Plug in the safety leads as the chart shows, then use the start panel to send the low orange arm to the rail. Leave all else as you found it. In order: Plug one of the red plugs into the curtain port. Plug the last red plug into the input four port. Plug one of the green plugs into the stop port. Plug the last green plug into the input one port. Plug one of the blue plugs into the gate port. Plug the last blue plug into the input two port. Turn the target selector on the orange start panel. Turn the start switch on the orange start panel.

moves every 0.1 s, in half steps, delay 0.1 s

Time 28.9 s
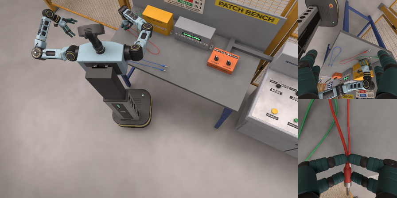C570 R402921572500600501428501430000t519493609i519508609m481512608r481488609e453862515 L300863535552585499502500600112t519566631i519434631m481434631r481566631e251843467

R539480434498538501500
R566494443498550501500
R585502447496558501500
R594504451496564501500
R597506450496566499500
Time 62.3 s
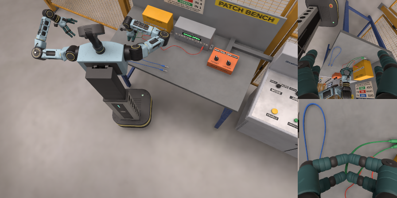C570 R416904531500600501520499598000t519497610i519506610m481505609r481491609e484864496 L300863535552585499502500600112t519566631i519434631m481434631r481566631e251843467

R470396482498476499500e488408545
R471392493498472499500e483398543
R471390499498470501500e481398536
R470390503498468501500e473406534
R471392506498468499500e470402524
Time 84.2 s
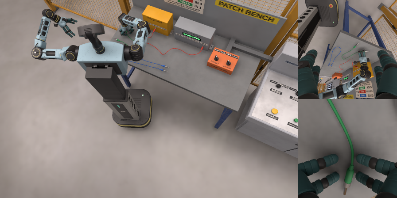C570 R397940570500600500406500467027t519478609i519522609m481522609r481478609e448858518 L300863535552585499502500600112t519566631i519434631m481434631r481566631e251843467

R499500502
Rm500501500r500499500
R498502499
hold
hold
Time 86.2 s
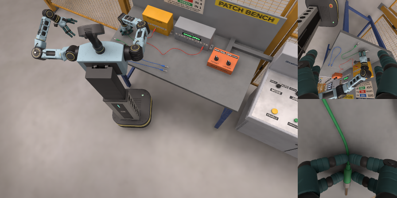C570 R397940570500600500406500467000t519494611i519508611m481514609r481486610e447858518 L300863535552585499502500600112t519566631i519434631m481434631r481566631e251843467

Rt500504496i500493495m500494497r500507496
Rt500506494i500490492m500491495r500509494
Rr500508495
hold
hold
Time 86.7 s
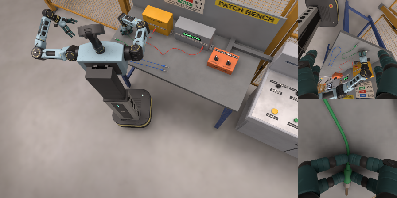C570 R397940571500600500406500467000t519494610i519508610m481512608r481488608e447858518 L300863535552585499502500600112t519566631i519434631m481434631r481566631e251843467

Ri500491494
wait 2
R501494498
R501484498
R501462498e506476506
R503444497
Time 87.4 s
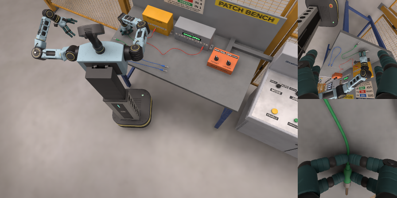C570 R397939571500600500406500467000t519494610i519508610m481512608r481488608e447858518 L300863535552585499502500600112t519566631i519434631m481434631r481566631e251843467

R503438497
R501444496
R501464498
hold
hold
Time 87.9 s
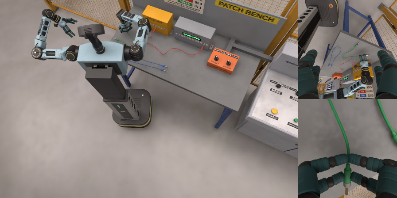C570 R397928570499600501406500467000t519494610i519508610m481512608r481488608e450851519 L300863535552585499502500600112t519566631i519434631m481434631r481566631e251843467

hold
R503498497
hold
R503496497500502500500
R508488494500504500500
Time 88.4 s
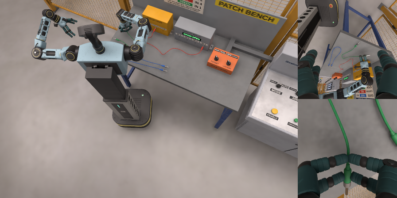C570 R397928570500600500406500467000t519494610i519508610m481512608r481488608e450851519 L300863535552585499502500600112t519566631i519434631m481434631r481566631e251843467

R516478490500508500500
R531462482500516500500
R546452474500524500500
R568452462500530500500
R585462453500532500500e592470467
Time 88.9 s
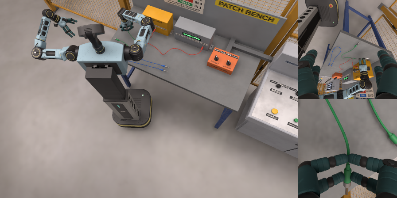C570 R402921567500600501403500477000t519494610i519508610m481512608r481488608e457848518 L300863535552585499502500600112t519566631i519434631m481434631r481566631e251843467

R602480446498532499500e597476456
R612494440498534499500
R620502436498534499500
R620506434498532499500
R622506435498532499500
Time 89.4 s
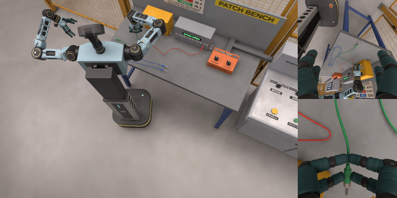C570 R425918556500600502400500502000t519494610i519508610m481512608r481488608e479844507 L300863535552585499502500600112t519566631i519434631m481434631r481566631e251843467

R622508435498532499500
R622508435498534499500
R620508434498532499500
R618508436498532499500
R614510443498530499500
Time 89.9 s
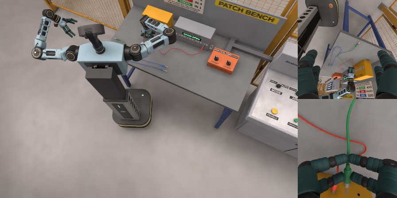C570 R452919542500600501404499527000t519494610i519508610m481512608r481488608e497843486 L301863535552585499502500600112t519566631i519434631m481434631r481566631e251843467

R603516458498526499500
R584520478498520499500
R561526500498512499500
R539528516e496502511
R523524520501502498500e494502519
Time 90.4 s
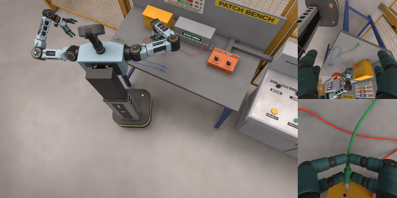C570 R471924536500600500409499542000t519494610i519508610m481512608r481488608e504843471 L301863535552585499502500600112t519566631i519434631m481434631r481566631e251842467

R514518517e495500517
hold
hold
hold
hold
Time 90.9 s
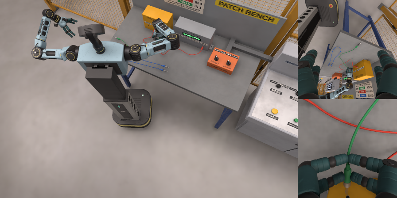C570 R473927539500600501409500542000t519494610i519507610m481512608r481488608e503843474 L301863535552585499502500600112t519566631i519434631m481434631r481566631e251843467

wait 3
R499500498
hold
R498498499
R498498499
hold
hold
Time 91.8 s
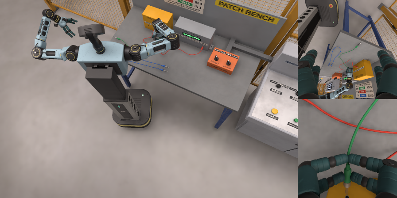C570 R473927539500600501409500542000t519494610i519507610m481512608r481488608e503843474 L301863535552585499502500600112t519566631i519434631m481434631r481566631e251843467

hold
R501500498500502500500t500508494i500489491m500490494r500510493
R502498501t500509493i500487490m500489492r500511492
R503498505500502500500
R506498508502502501500r500511492
R507498512
R510500516
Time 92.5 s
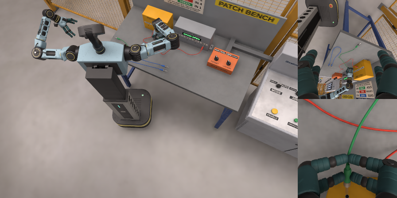C570 R473927540500600501410500543000t519495610i519507609m481511608r481489608e502843475 L301863535552585499502500600112t519566631i519434631m481434631r481566631e251843467

R511498518500502500500
R514498521
R514498523t500508493i500488490
R515500526t500506495i500491493m500493495r500508495
R517500526502500499500t500504497i500494496m500496498r500505498
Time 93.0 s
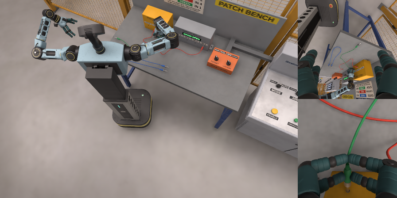C570 R475927544500600501410500544000t519495610i519507609m481511608r481489608e501843477 L300863535552585499502500600112t519566631i519434631m481434631r481566631e251843467

R518500529i500495496m500497498r500503498
R519500527
R518500524i500494496
hold
Rt500503498i500495497
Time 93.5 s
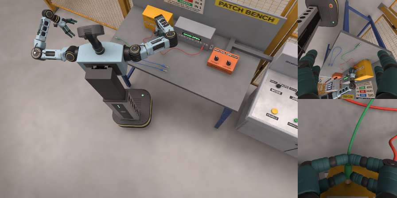C570 R478926549501600502410500544000t519496609i519507609m481512608r481490607e500844481 L300863535552585499502500600112t519566631i519434631m481434631r481566631e251842467

Rm500497499
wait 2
R502502499
R499502489
R499502489
hold
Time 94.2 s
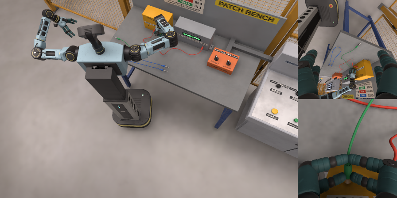C570 R478926549501600502410500544000t519496609i519507609m481512608r481490607e500844480 L300863535552585499502500600112t519566631i519434631m481434631r481566631e251842467

R499500491
hold
hold
Rr500502500
R501502496
R502502499
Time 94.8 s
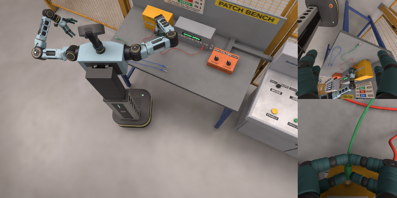C570 R477926549501600502410500544000t519495609i519508610m481512608r481490607e501844480 L301863535552585499502500600112t519566631i519434631m481434631r481566631e251843467

R507502504502500499500
R511502512505500497500
R514502517505500497500
R515504519505500497500
R515504519
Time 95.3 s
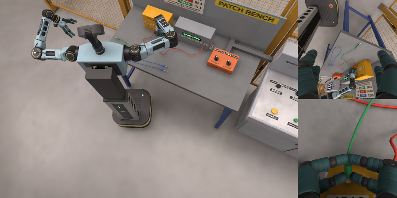C570 R478926549502600504410500544000t519495609i519508610m481512608r481491607e500844480 L300863534552585499502500600112t519566631i519434631m481434631r481566631e251843467

hold
hold
hold
R504502499
R499502491
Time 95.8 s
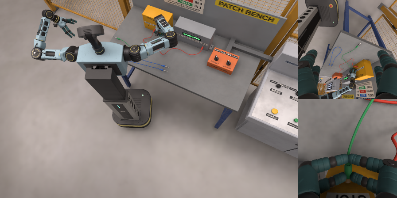C570 R479926550503600505410500544000t519495609i519508610m481512608r481491608e500844481 L300863534552585499502500600112t519566631i519434631m481434631r481566631e251842467

R497504489
hold
hold
hold
hold
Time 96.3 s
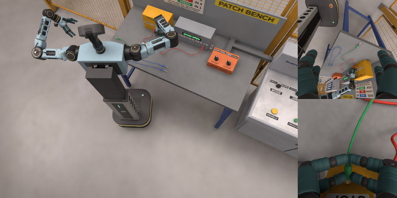C570 R478926550503600505410500544000t519495609i519508610m481512608r481490608e501844479 L301863535552585499502500600112t519566631i519434631m481434631r481566631e252843467

hold
R502502494t500497499i500500498m500501500r500498500
Rt500488500i500509499m500507501r500491501
R500500494t500485500i500516500m500512501r500486502
R498488493t500484500i500516500m500512501
R494476492t500495500i500505500m500503501r500497501
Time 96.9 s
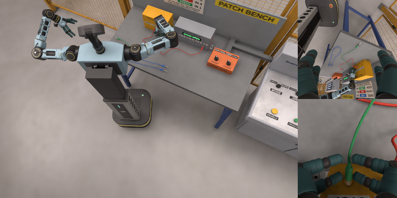C570 R478927549502600505410500544018t519483609i519517609m481519609r481481609e501844479 L301863535552585499502500600112t519566631i519434631m481434631r481566631e251843467

R484462485500494500500t500491503i500508503m500507503r500492503
R467454477500486500500t500482515i500520518m500519518r500480518
R443454468500474500500t500471521i500526521m500526521r500473521
R422460462498464501500i500521516r500479516e502484499
R401470461498456501500t500488507i500516507m500516507r500484507
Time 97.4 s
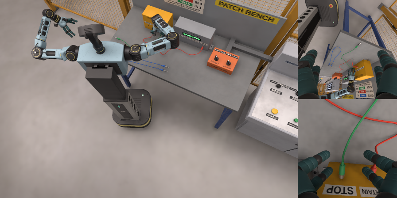C570 R471918545502600506406500535070t519456627i519542627m481542627r481458627e502842476 L301863535552585499502500600112t519566631i519434631m481434631r481566631e251843467

R388480468498450501500t500495502
R380488482498448501500
R376494496496448501500
R372500507498448501500
R371502513498450501500e440504593
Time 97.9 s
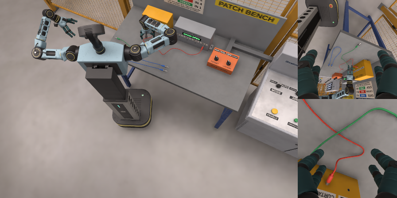C570 R446915541501600504400501498090t519447631i519553631m481553631r481447631e499841484 L301863535552585499502500600112t519566631i519434631m481434631r481566631e251843467

R369504517498450501500e432500592
R371502517498450499500
R371502517500450500500
R371502517499450502500
R371504519499448502500
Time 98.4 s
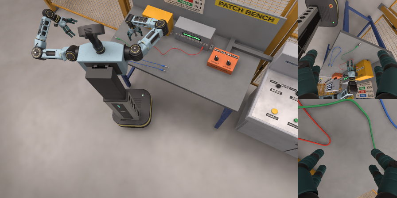C570 R417916545500600502408501460090t519447631i519553631m481553631r481446631e483842504 L300863535552585499502500600112t519566631i519434631m481434631r481566631e251843467

R373504520499448502500
R375508518500448500500e387512553
R380514518502450501500e388510543
R393524515502452501500
R410534512502454501500
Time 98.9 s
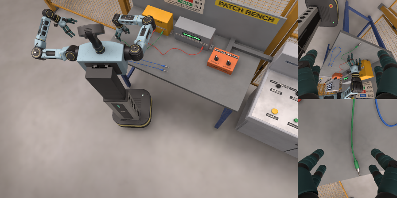C570 R389918550500600500431500428090t519447631i519553631m481553631r481446631e460845517 L300863535552585499502500600112t519566631i519434631m481434631r481566631e251842467

R437534508499464502500
R461530505501474502500
R482520503501486502500
hold
R500502500502498501500
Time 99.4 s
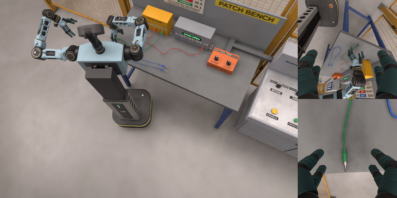C570 R378924552500600500449500414090t519447631i519553631m481553631r481446631e445849520 L300863535552585499502500600112t519566631i519434631m481434631r481566631e251843467

R502498499
hold
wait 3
R505498497
hold
hold
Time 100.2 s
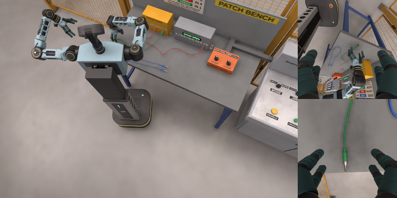C570 R378924552500600500449500414090t519447631i519553631m481553631r481446631e445849520 L300863535552585499502500600112t519566631i519434631m481434631r481566631e251843467

hold
R502506499t500506500i500493500m500493500r500506500
R504514499t500512495i500487494m500487494r500512495
R506524500t500512493i500487492m500487492r500512493
R506530502t500517484i500482484m500482484r500516486
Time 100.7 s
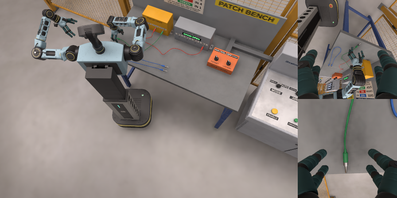C570 R378926552500600500449500414073t519456629i519545629m481545629r481454629e445850520 L300863535552585499502500600112t519566631i519434631m481434631r481566631e251843467

R506536502500498500500t500515485i500485485m500485485r500516485
R506538502t500511487i500488487m500488487r500513486
R506536500t500508492i500492491m500492491r500509490
R506534500t500500499i500500499m500499500r500499500
R504532499t500502499i500496498m500496498r500504498
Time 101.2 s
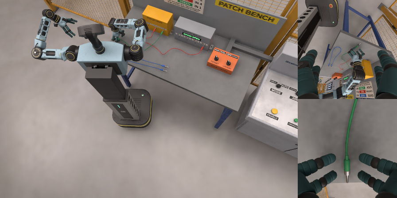C570 R379934553500600500450500413035t519475610i519526610m481526611r481474611e444854519 L300863535552585499502500600112t519566631i519434631m481434631r481566631e251843467

R503532497t500502499i500497499r500502498
R501526496i500498498m500498498r500502497
R501518498i500499499m500499499r500502498e490506499
R502510499r500502499e494500500
hold
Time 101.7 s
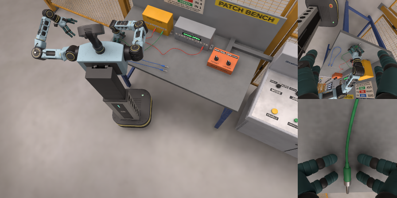C570 R379940553500600500450500413031t519477609i519524609m481524610r481475610e442857518 L300863535552585499502500600112t519566631i519434631m481434631r481566631e251843467

hold
hold
Rt500505500i500495500m500494500r500505500
R501500498
Rt500505500i500495500r500505500
Rt500505500i500495500m500494500r500505500
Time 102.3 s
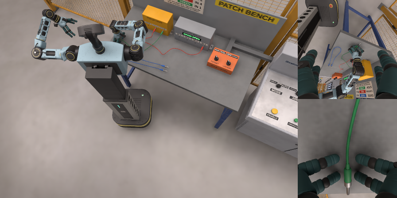C570 R379940553500600500450500413023t519481609i519520609m481519610r481480609e442857519 L300863535552585499502500600112t519566631i519434631m481434631r481566631e251843467

Rt500505500i500495500m500495500r500505500
Rt500505500i500495500m500495500r500505500
Rt500505500i500495500m500495500r500505500
Rt500505500i500495500m500495500r500505500
Rt500505500i500495500m500500499r500500499
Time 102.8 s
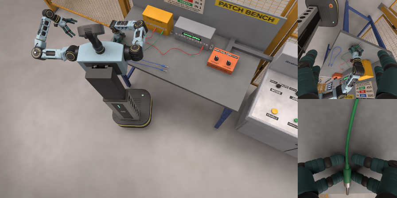C570 R379940553500600500450500413008t519488609i519513609m481513610r481486610e442857519 L300863535552585499502500600112t519566631i519434631m481434631r481566631e251843467

Rt500505500i500495500r500499499
Rt500505500i500495500
Rt500506499i500495499
Rt500502498i500497498m500497499r500502499
Rt500504496i500494495m500494497r500506497
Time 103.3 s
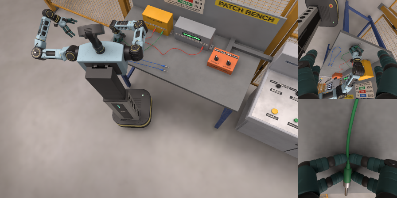C570 R379940553500600500450500413001t519493611i519510611m481514609r481486609e442857519 L300863535552585499502500600112t519566631i519434631m481434631r481566631e251843467

Rt500506495i500491493m500491495r500509495
Rt500506495
hold
hold
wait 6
R503492497
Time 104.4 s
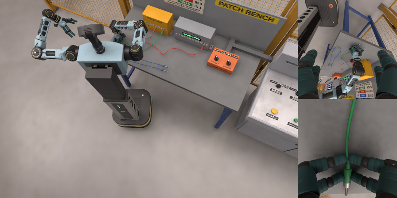C570 R379940553500600500450500413000t519493610i519509609m481512609r481488608e442857519 L300863535552585499502500600112t519566631i519434631m481434631r481566631e251843467

R503482497
R502462499
R501444498
R501438498
R501446496
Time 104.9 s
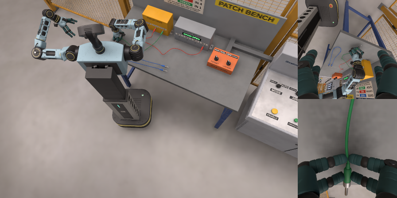C570 R379933553500600501450500413000t519493610i519509609m481512609r481488608e444854519 L300863535552585499502500600112t519566631i519434631m481434631r481566631e251843467

R502466499
R502484499
hold
hold
R501498496
hold
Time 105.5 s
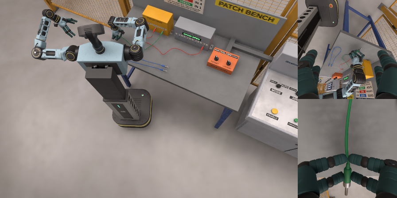C570 R379928553500600500450500413000t519493610i519509609m481512609r481488608e445851520 L300863535552585499502500600112t519566631i519434631m481434631r481566631e251843467

R506490494500504500500
R515480492500510500500
R527464485500518500500
R542454479500526500500e552470495
R563452471500534500500e568466489
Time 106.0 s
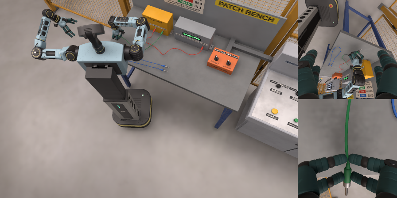C570 R381925552500600500445500416000t519493610i519509609m481512609r481488608e448850520 L300863535552585499502500600112t519566631i519434631m481434631r481566631e251843467

R581458468498538499500e581470481
R601474464498540499500e593480470
R612488463498540499500e598488459
R620498461498538499500e601488449
R623502460496538499500
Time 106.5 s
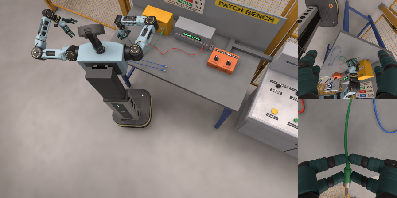C570 R399917545500600501425501434000t519493610i519509609m481512609r481488608e467844514 L300863535552585499502500600112t519566631i519434631m481434631r481566631e251843467

R625504459496538499500
R625502461498540499500
R625504461498540499500
R625506461498538499500
R625506459497538497500
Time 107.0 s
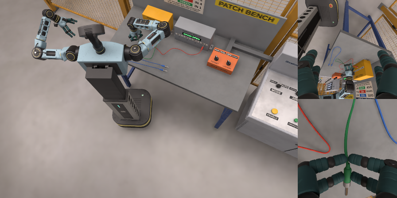C570 R426918537499600500409500459000t519493610i519509609m481512609r481488608e489842498 L300863535552585499502500600112t519566631i519434631m481434631r481566631e251843467

R625504461499538498500
R625504461499538498500e553490395
R625504461498538499500
R623504460498538499500
R623504460498538499500
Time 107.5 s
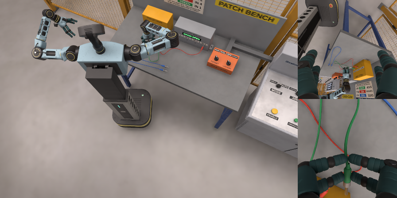C570 R453919529499600500401499487000t519493610i519509609m481512609r481488608e503841475 L301863535552585499502500600112t519566631i519434631m481434631r481566631e251843467

R623504460499538498500
R623504460499538498500
R623504460499538498500
R623504460498538499500
R619504465498538499500
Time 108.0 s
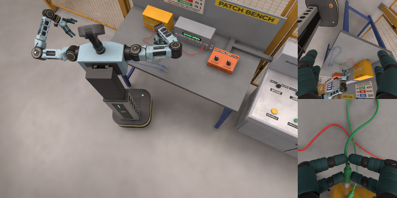C570 R480920521499600499401499516000t519493609i519509609m481512609r481488608e506840453 L301863535552585499502500600112t519566631i519434631m481434631r481566631e251843467

R612506469498534499500
R595514483499528498500
R576520496501522498500
R553524512
R535526521501506498500
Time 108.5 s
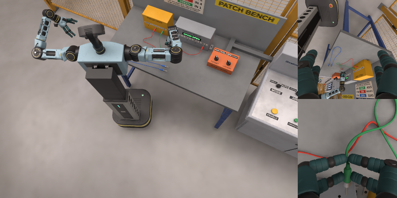C570 R503922516498600498408499539000t519493609i519509609m481512609r481488608e506840445 L301863535552585499502500600112t519566631i519434631m481434631r481566631e251843467

R521522521
R510516516
R504506507
hold
hold
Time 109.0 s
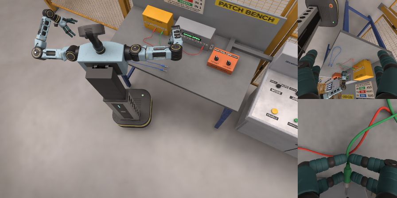C570 R508927519499600498409500542000t519493609i519509609m481512609r481488608e506840450 L301863535552585499502500600112t519566631i519434631m481434631r481566631e251843467

hold
hold
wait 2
R496500499
hold
hold
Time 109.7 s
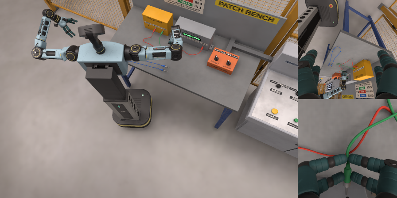C570 R508927520499600499409500542000t519493609i519509609m481512609r481488608e506840450 L301863535552585499502500600112t519566631i519434631m481434631r481566631e251843467

hold
R500500500t500507495i500490493m500491494r500509495
R501498502t500510492i500485488m500486489r500513490
R503498505t500511490i500484486m500484487r500515488
R505498510i500484486
R507498512502500499500t500511491
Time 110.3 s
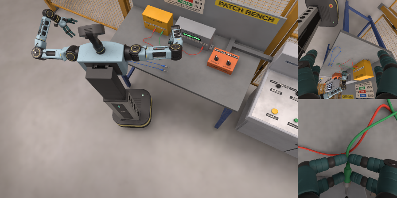C570 R508927521499600498409500542000t519493609i519508609m481511609r481489608e506840451 L301863535552585499502500600112t519566631i519434631m481434631r481566631e251843467

R510498516
R511498518
R512498522
R513500525
R515500526
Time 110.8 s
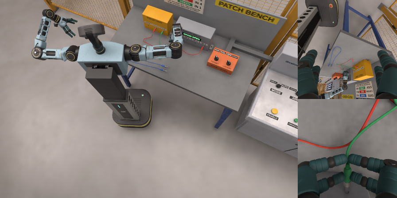C570 R510927525499600499409500542000t519493609i519508609m481511609r481489608e506841455 L301863535552585499502500600112t519566631i519434631m481434631r481566631e251843467

R515500526502500499500
R517500526505500497500
R517500526
R518500524
R515500519502500499500r500513489
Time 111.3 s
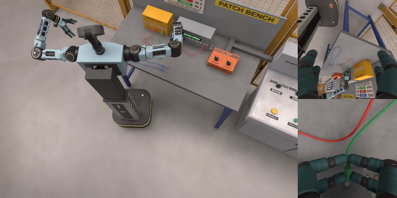C570 R512927529500600501409500541000t519494609i519508609m481511609r481490608e506842459 L300863534552585499502500600112t519566631i519434631m481434631r481566631e251842467

hold
R508500507
hold
hold
R502500499
R499500491
